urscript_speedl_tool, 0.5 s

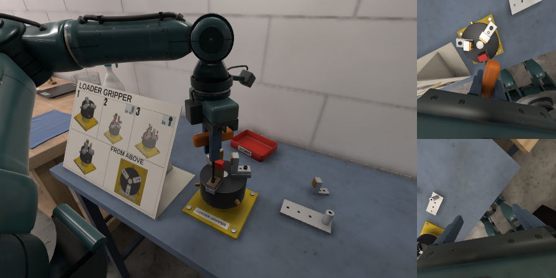R 328 252 77, 1 100 0, 31 0 -95, 110. L 6 247 331, 1 100 -1, 40 -1 -92, 18. Base. Head 33 33. Camera 468, 0 55 84, 100 0 0

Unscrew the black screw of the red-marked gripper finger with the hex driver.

speedl(in_tool([0.000, 0.000, 0.000, 0.00, 0.00, 0.00]), a=5) # right
rq_move(0) # right
speedl(in_tool([0.003, 0.005, 0.000, -0.01, 0.01, -2.22]), a=5) # left
rq_move(254) # left
set_base([0.000, 0.000, 0.000])
set_head([0.00, 0.00])
